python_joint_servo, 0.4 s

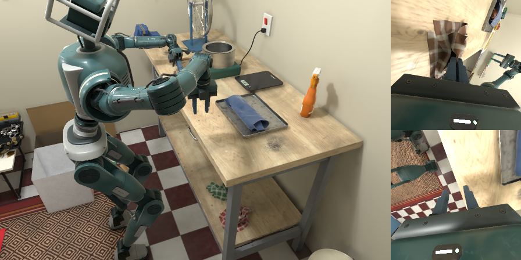R joints 133 56 -124 119 -66 79 -29, 383 -229 1015, 1 7 -100, 99 -12 0, 36. L joints 50 66 -52 85 -49 78 -172, 462 278 931, 0 -84 -55, 0 -55 84, 4. Torso joints 359. Base. Camera 44 -1119 1647, 26 75 -61, 94 -34 -1
right.servo_j([2.330, 0.974, -2.168, 2.082, -1.157, 1.377, -0.503])
right.gripper.move(0.036)
left.servo_j([0.873, 1.150, -0.903, 1.486, -0.861, 1.359, -3.009])
left.gripper.move(0.004)
torso.move(0.359)
base.move(0.000, 0.000, 0.000)

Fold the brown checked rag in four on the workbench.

right.servo_j([2.328, 0.974, -2.169, 2.083, -1.160, 1.374, -0.502])
left.servo_j([0.796, 1.117, -0.810, 1.465, -0.964, 1.393, -3.003])
left.gripper.move(0.019)
torso.move(0.361)
